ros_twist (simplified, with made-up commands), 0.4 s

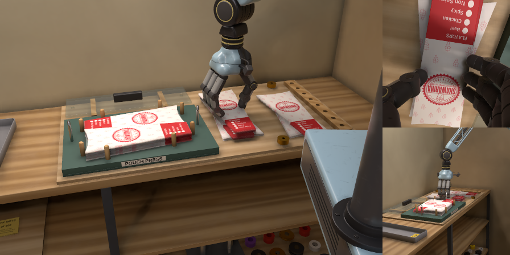R 650 337 58, 0 1 -100, -39 92 1, 59, tips 0 -43 176, 30 40 178, 0 40 178, -30 40 178. Camera -432 396 582, 87 4 -49, 4 -100 -1

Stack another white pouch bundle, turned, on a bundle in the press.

twist: {linear: {x: -0.007, y: 0.021, z: 0.126}, angular: {x: 0.00, y: 0.00, z: -0.15}}
gripper: {position: 0.043}
thumb: {thumb_x: 0.000, thumb_y: 0.000, thumb_z: 0.000}
index: {index_x: 0.000, index_y: 0.000, index_z: 0.000}
middle: {middle_x: 0.000, middle_y: 0.000, middle_z: 0.000}
ring: {ring_x: 0.000, ring_y: 0.000, ring_z: 0.000}
